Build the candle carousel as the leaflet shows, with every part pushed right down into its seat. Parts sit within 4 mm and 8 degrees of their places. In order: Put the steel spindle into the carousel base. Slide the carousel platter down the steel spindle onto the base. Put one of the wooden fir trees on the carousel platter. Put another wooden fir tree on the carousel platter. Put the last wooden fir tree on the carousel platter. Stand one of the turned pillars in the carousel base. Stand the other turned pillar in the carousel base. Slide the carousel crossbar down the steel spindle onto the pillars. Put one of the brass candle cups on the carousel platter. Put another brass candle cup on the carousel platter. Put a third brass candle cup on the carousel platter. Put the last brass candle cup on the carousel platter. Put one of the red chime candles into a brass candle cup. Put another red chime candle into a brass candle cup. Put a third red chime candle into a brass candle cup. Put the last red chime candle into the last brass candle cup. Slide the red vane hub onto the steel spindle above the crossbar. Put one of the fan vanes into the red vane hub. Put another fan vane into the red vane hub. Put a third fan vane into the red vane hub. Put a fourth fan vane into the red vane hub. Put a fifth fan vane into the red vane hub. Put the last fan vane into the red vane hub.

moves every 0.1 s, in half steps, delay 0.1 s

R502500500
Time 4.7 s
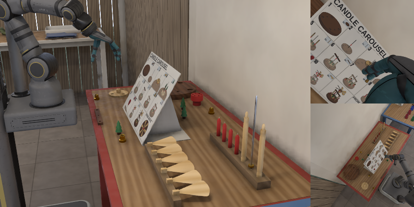C519 R450572591500600500597500525080t513490603i518589604m503589605e355525614

R502496500
R502482500e500482500
R502464500e500464500
R502448500e500450500
R502440500e500448500
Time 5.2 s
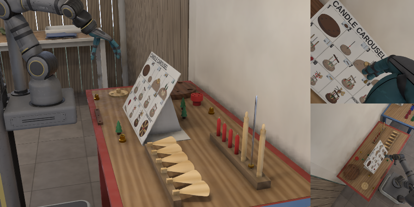C519 R450568591500600500597500525080t513490603i518589604m503589605e355520614

R502440500e500448500
R502446500e500448500
R502448500e502448500
R502450500e502448500
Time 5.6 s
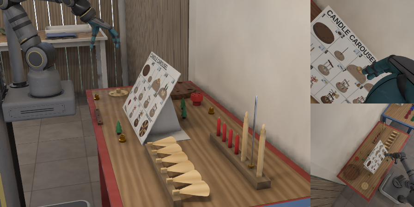C519 R450557591500600500597500525080t513490603i518589604m503589605e354510614

R502456500e500448500
R502470500e500456500
hold
hold
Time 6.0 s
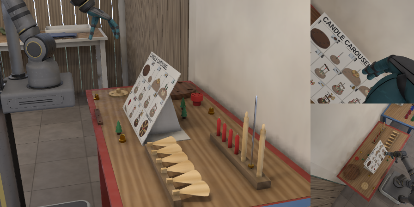C519 R450550591500600500597500525080t513490603i518589604m503589605e355502614

hold
hold
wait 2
Ri499500500m500489500
Ri497500500m500467492
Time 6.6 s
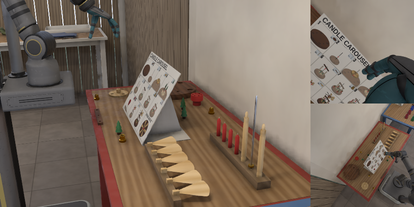C519 R450550591500600500597500525080t513490603i518589604m503589605e355502614

Ri496500500m501452473
Ri496500500m502460461
Rm502479465
hold
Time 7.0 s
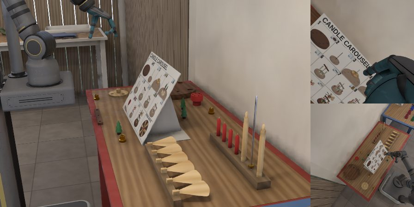C519 R450550591500600500597500525062t513490603i514589604m505539575e355502614

hold
hold
B500499500
B502493500
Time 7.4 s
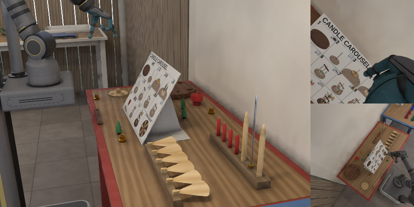C519 R450550591500600500597500525060t513490603i513588604m505537563e355502614

B506484500
B509474500
B512464500
B515456500
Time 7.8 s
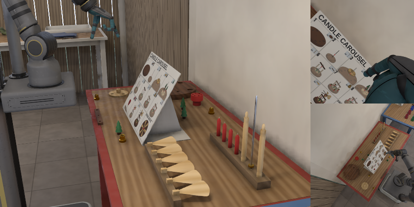C519 R455550584500600500597500525060t513490603i513588604m505537563e360502605

R503500496 B517449500
B519443500
B521438500
B522435500
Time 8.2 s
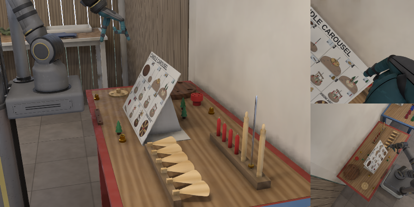C519 R467550564501600500597500525060t513490603i513588604m505537563e374502584

B523433500
B523433500
B522435500
B521438500
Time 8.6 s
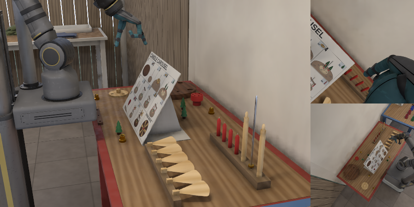C519 R482550542500600500597500525060t513490603i513588604m505537563e386502566

B520442500
B518447499
B515454499
B512463500
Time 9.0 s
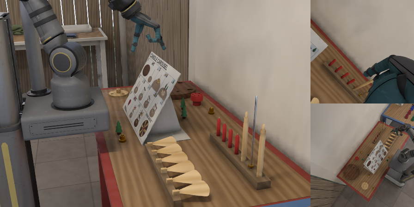C519 R497550518500600500597500525060t513490603i513588604m505537563e403502540

B509472500
B507481500
B503491500
hold
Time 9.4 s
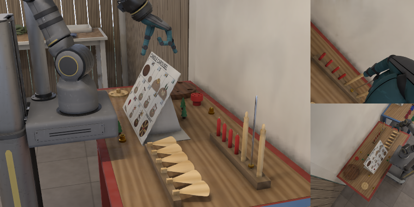C519 R503550509500600500597500525060t513490603i513588604m505537563e408502532

hold
hold
hold
hold
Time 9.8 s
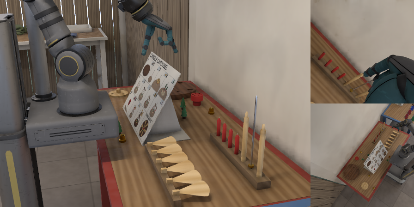C519 R503550509500600500597500525060t513490603i513588604m505537563e408502532

hold
R510494499t500504501i500496501
R524490495t500508500i500490497
R549488488t500511496i500488492
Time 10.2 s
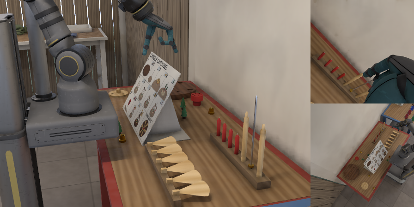C519 R505549509500600500597500525054t513493604i513583606m505537563e409502532

R572490481t500513490i500490489
R596496476t500513487i500491488
R609502472t500511490i500490493
R617512471t501511494i501490496
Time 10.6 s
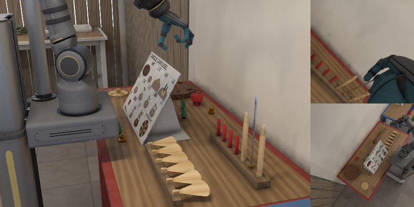C519 R520548505500600500597500525030t513509593i513568593m505537563e425497528

R615524471t501510498i501491499
R611538472t501511499i501489500
R605550472t501509500i501495500
R603560471500502498500i501495500
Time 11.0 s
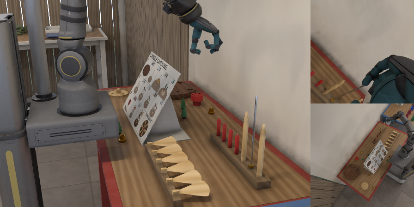C519 R540554500499600500597501525012t514521591i514556592m505537562e447498526

R599566471t500504500i500497500
R597568471t499496499i500496499
R593568472t500504497i502488495m500500498
R585566471t500501500i500499500m499500500
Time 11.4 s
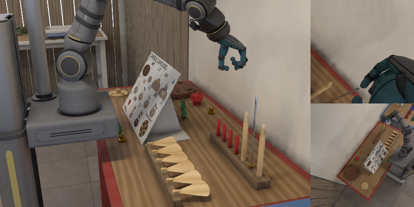C519 R556564496499600500597501524009t514523590i515553591m505537562e462503524

R573562474
R552548481t500500501i499502501m500500501
R533532490i499503501
R515516494
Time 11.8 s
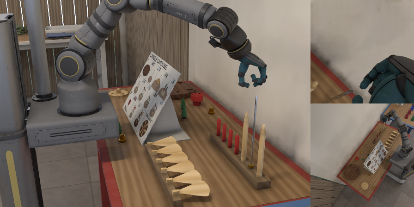C519 R569575491499600500597501524006t514525590i515551591m505537562e477513519

Ri500502501
hold
Rt500501500
hold
R500500502
R504504501
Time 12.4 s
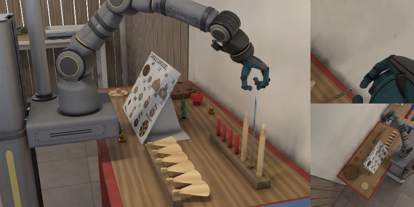C519 R569576491500600500597500524006t514526590i515553592m505537562e478514519

R506510503502500498500
R513518506501500494500
R515526508503500492500
R513534506
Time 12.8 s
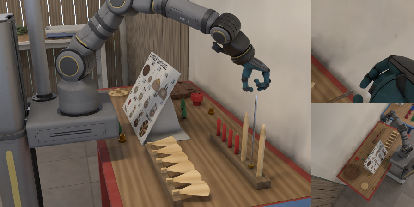C519 R571578492502600501597498524006t514526590i515553592m505537562e478514519

R508540503501500496500
R504534499
R502524500
hold
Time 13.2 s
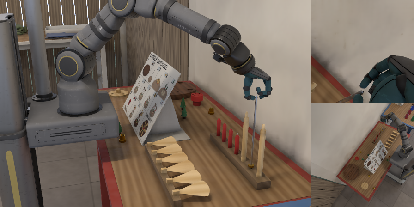C519 R573585493505600502597495524006t514526590i515553592m505537562e480516517

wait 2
R500500500t500502500i500498500
Rt500503499i500496498
R498500498t500501500i500498500
Rt501503498i501496498m500500499
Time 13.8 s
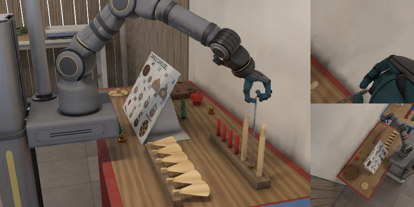C519 R573586493505600501597495524003t514528590i515551591m505537562e480516517

Rt501508496i501492496m500500497
Rt501500500i500499500m499500500
Rt500503499i500497499m500500499
Rt501506497i501494497m500500498
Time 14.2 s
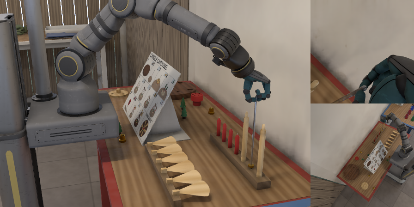C519 R572586493505600501597495524000t515531588i516547590m505537561e480516517

Rt501511495i502490494
Ri502491495m500500497
Rt501510495i502490495m500500497
Rt501511495i502489494
